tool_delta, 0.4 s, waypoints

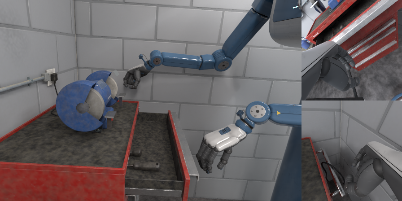R -135 287 1220, -32 91 -27, -65 -1 76, 17, tips 24 40 155, 24 94 156, 9 62 106, -14 57 94, -30 56 84. L 290 462 667, 0 100 0, 100 0 1, 40, tips 21 -36 177, 30 -97 178, 6 -97 178, -18 -98 173, -39 -101 155. Camera 1315, 2 28 96, 100 -6 0

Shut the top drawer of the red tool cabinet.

R496496496503500498500t500500501i500499500m500501500r500500500l500500500 L500500500500500500501t500500500i500500500m500500500r500500500l500500500
